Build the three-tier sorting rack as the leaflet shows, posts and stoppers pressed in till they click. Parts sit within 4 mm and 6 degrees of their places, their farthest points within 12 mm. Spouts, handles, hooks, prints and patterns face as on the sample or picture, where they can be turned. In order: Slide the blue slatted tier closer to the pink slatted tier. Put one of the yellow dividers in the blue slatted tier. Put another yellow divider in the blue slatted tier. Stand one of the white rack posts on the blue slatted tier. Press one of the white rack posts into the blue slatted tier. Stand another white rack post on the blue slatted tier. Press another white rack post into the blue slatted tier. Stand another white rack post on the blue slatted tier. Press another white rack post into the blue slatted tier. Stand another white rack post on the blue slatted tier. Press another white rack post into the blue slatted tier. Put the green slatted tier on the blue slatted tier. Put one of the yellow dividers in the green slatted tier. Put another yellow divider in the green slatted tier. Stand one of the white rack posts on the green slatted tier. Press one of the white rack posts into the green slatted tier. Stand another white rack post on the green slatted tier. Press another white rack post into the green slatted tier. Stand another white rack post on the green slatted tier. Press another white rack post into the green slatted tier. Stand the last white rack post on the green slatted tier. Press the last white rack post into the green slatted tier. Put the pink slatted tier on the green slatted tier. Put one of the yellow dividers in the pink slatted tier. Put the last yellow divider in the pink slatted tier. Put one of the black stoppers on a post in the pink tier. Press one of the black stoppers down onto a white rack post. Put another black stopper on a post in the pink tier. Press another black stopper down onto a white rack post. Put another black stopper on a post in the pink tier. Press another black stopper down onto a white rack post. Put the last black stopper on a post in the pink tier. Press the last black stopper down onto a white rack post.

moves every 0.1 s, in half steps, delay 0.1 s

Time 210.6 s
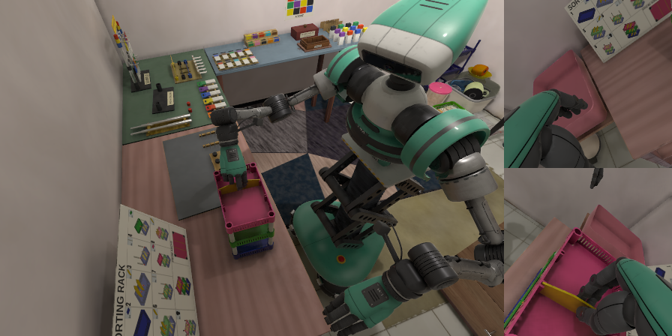C549 R483664378500600496524496403000t516539625i525554626m507555626r489543556l478542551e517654463 L549666288500600500594500534096t515512623i521394624m504394625r487393622l472396602e645658308

R498472506500502500500t500498500i500502500m500502500
R494460525500510500500t500495500i499507500m500505500r500499501l500499501
R487454552500518500500t500495500m500505500r501497503l500500503
R479464582498528499500r500498506l500499504
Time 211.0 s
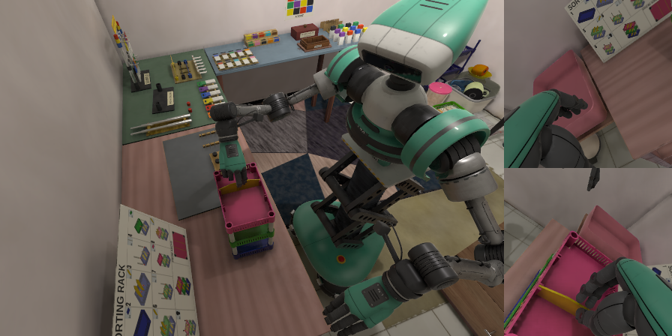C549 R482658381499600496520496402009t516535625i524559626m506559626r490542556l478541552e516652466 L549667287500600500594500534096t515512623i521394624m504394625r487393622l472396602e645658308

R474478601499534497500r500499504l501497504
R473494611501536498500r500500503l501498504
R473502611500536500500r500501504l501499504
R472520607500536500500l501500502
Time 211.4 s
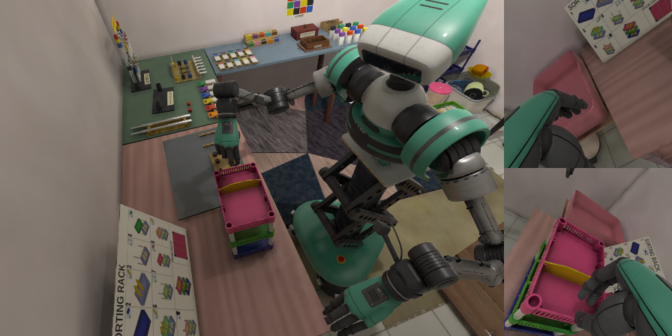C549 R477654402499600495496495400014t516532625i524561626m507561626r490540562l478539557e519656483 L549666288500600500594500534096t515512623i521394624m504394625r487393622l472396602e645658308

R474534603501536498500r500500502l500500502
R474546601501534498500r500500502l500500501
R475548599500534500500
R476550597500532500500r500500501
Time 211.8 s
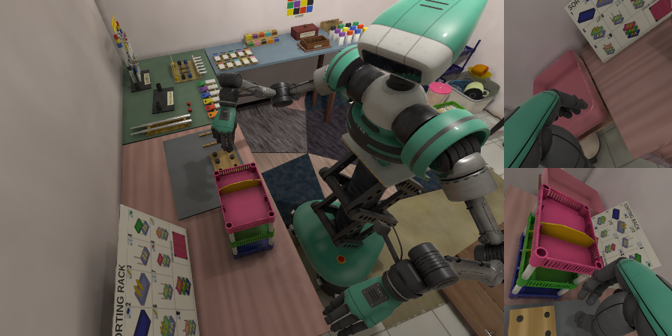C549 R472660421498600495474495404014t516532625i524561626m507561626r490540565l478539559e525659496 L549666288500600500594500534096t515512623i521394624m504394625r487393622l472396602e645658308

R476550597502532501500
R474552597502534501500
R474552597500534500500
R475552599500534500500
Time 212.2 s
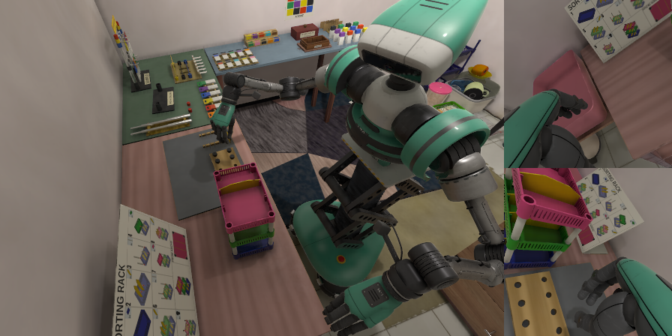C549 R467671441497600496452495413014t516532625i524561626m507561626r490540566l478539560e536662511 L549666288500600500594500534096t515512623i521394624m504394625r487393622l472396602e645658308

R475552599500532500500
R475550599500532500500
R476550597500534500500e545510524
R476550597502534501500
